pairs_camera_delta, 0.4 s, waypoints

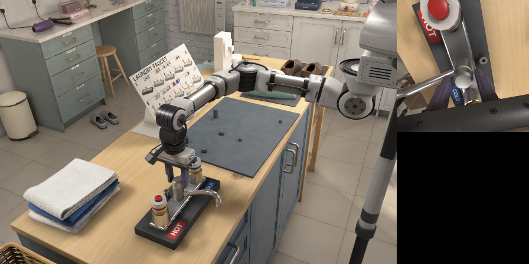R -62 147 1107, 6 84 54, -85 -24 46, 43. Base. Camera 838, -5 -84 -54

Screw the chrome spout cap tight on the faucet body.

position x=-1 y=+0 z=+0 grip=-40 | base forward=+0 left=+0 turn_left=+0.0
